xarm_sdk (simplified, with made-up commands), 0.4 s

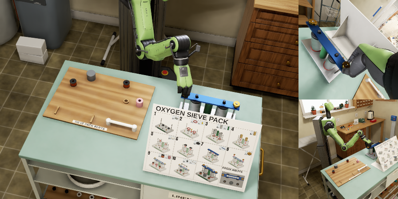R 582 -274 149, 0 0 -100, 90 -43 0, 11, tips 21 29 124, 15 65 125, 6 44 66, -10 41 58. Base. Camera 1390 -1110 1500, -49 39 -78, 58 81 4
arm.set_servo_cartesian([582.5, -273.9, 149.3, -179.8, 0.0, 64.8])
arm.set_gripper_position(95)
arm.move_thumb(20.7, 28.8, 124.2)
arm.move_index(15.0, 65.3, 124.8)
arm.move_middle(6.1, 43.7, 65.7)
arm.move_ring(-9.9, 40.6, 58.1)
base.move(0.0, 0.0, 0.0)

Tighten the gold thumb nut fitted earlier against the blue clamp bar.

arm.set_servo_cartesian([582.5, -276.5, 149.9, -180.3, -0.1, 64.3])
arm.set_gripper_position(0)
arm.move_thumb(20.7, 68.6, 104.6)
arm.move_index(23.5, 25.0, 102.9)
arm.move_middle(6.0, 43.7, 66.2)
arm.move_ring(-9.9, 40.7, 58.5)
base.move(-0.1, 0.0, 0.0)
